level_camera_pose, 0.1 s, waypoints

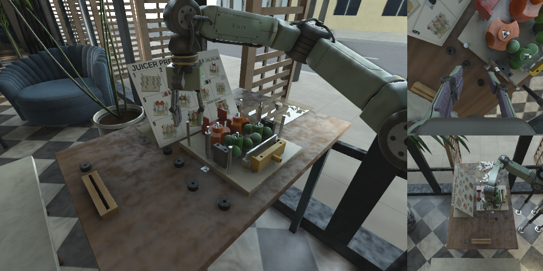R -45 263 495, 0 100 0, 99 0 -17, 51. Base. Camera 422, -1 54 84, 100 1 0
R489566374500600500599500483051 B500500500

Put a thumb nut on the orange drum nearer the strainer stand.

R480588370500600500600500507051
